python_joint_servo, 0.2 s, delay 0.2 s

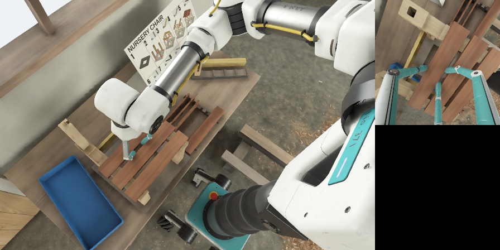R joints 63 18 -96 111 60 -87 -84, 421 70 206, 1 0 -100, -100 1 -1, 47, tips 0 -36 199, 22 16 198, -22 16 197. Torso joints 470. Base. Camera 176 205 966, 18 -36 -92, -79 -60 8
arm.servo_j([1.098, 0.310, -1.673, 1.930, 1.051, -1.512, -1.473])
arm.gripper.move(0.047)
arm.move_thumb(0.000, -0.036, 0.199)
arm.move_index(0.022, 0.016, 0.198)
arm.move_middle(-0.022, 0.016, 0.197)
torso.move(0.470)
base.move(0.000, 0.000, 0.000)

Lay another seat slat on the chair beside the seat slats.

arm.servo_j([1.099, 0.308, -1.672, 1.925, 1.053, -1.512, -1.476])
arm.gripper.move(0.052)
arm.move_thumb(0.000, -0.039, 0.200)
arm.move_index(0.024, 0.017, 0.198)
arm.move_middle(-0.024, 0.017, 0.197)
